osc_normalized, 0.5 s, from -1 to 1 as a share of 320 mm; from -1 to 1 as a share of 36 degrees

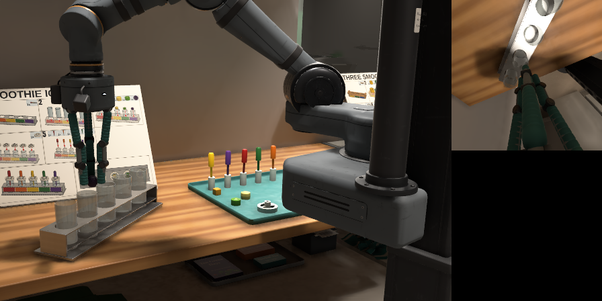R 477 367 139, -2 0 -100, 14 -99 0, 22. Base. Camera -497 865 445, 73 -64 -23, -65 -76 2

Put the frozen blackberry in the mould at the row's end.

[-0.026, 0.157, -0.039, -0.004, 0.003, 0.011, 0.69, 0.000, 0.000, 0.000]
